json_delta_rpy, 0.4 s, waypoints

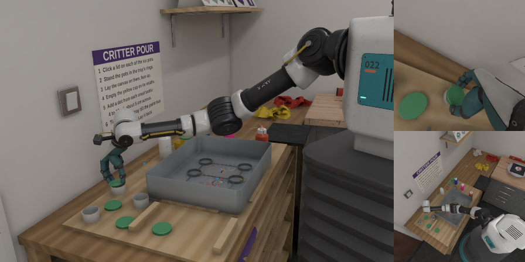R 403 -689 59, -6 18 -98, 31 -93 -19, 51, tips 15 12 124, 24 78 125, 6 78 126, -10 42 58, -22 41 52. Base. Camera 762 333 568, -54 -78 -32, -81 58 -4

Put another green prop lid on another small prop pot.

{"arm": {"position": {"x": -1.1, "y": 5.1, "z": -4.0}, "rotation": {"roll": -4.7, "pitch": -1.9, "yaw": 0.1}, "grip": 0.37, "thumb": {"thumb_x": 0.8, "thumb_y": 7.4, "thumb_z": 0.0}, "index": {"index_x": -0.5, "index_y": -3.3, "index_z": -0.5}, "middle": {"middle_x": 0.0, "middle_y": -3.7, "middle_z": -0.6}, "ring": {"ring_x": -0.2, "ring_y": 0.2, "ring_z": -0.1}, "little": {"little_x": 0.6, "little_y": -0.8, "little_z": 0.7}}}
